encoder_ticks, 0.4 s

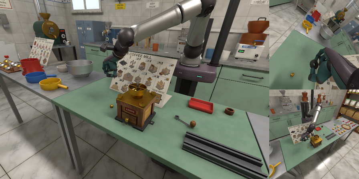R joints -5 51 -49 81 0 49 76, 532 -334 174, 1 0 -100, -22 -97 0, 17, tips 17 24 107, 17 68 108, 6 45 64, -10 42 57, -21 41 52. Torso joints 668. Base. Camera 1017 100 419, -78 -44 -45, -51 86 4
1994,2626,1495,2969,2051,2604,2908,17,17,24,107,17,68,108,6,45,64,-10,42,57,-21,41,52,668,0,0,2048

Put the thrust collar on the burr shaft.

1799,2558,1441,2996,2021,2747,3019,2,17,27,105,18,63,106,6,45,64,-11,42,57,-21,41,52,668,0,0,2048
